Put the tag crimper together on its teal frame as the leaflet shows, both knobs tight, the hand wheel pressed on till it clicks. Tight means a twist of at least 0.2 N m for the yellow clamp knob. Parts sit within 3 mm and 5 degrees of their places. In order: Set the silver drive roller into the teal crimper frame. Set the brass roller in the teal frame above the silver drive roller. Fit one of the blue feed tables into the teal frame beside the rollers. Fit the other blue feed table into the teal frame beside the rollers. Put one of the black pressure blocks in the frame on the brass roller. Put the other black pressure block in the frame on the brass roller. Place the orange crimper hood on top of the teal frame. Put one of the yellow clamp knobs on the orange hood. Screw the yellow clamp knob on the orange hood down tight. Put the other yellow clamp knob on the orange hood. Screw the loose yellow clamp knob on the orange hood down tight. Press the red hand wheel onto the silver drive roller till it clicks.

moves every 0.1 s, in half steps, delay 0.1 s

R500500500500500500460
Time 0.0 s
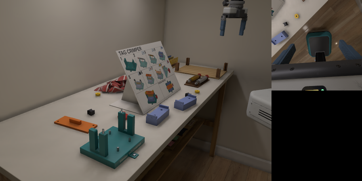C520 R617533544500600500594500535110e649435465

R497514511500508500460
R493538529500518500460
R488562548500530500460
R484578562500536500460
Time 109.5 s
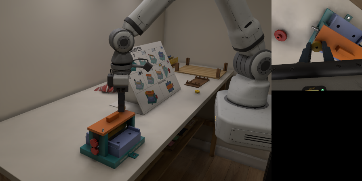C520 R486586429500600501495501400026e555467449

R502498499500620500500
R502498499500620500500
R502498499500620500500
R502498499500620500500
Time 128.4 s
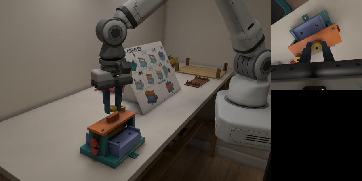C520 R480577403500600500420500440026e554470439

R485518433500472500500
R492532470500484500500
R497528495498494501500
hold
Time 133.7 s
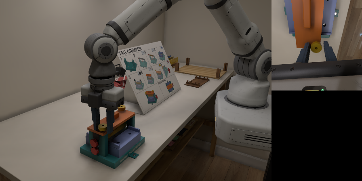C520 R475586393500600500595500468034e546479431

R500500500500382500500
R500500500500380500500
R500500500500380500500
R500500500500382500500
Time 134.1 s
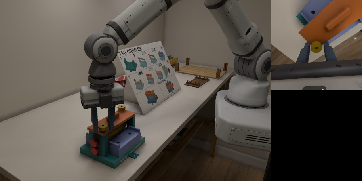C520 R475586393500600500588500548034e546479431

R500500500500382500500
R501498502500382500500
R500498500500382500500
R502500499500380500500
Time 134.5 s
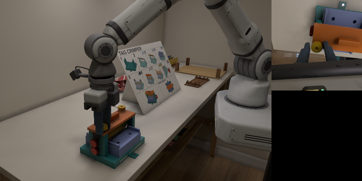C520 R475586393500600500525500597034e546479431

R502500499500380500500
R500500500501382502500
R500500500501382502500
R500500500500382500500
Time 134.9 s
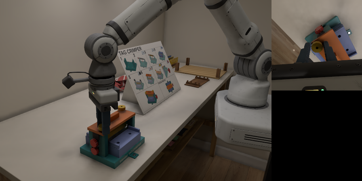C520 R475586393499600500446500584034e546479431

R500500500500380500500
R500500500500380500500
R500500500500382500500
R500498500500382500500
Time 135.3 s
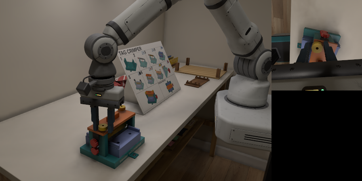C520 R475586393500600500401500516034e546479431

R501498502501382502500
R501500502501380502500
R502500499500380500500
R500500500500382500500
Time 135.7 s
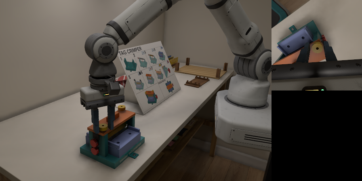C520 R476586393500600500421500438034e546479431

R500500500500382500500
R500500500500382500500
R500500500500382500500
R500500500500406500500
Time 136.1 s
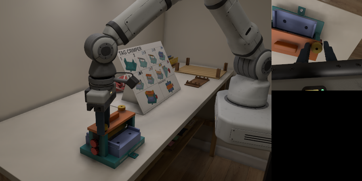C520 R475586393500600500492500400034e546480431

R500498500500450500500
R500498500500484500500
hold
R500500500500500500480
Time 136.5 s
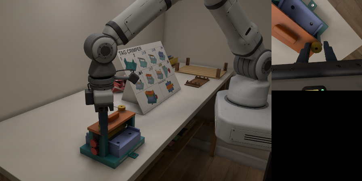C520 R475586393500600500525500403034e546480431

R500500500
hold
hold
hold
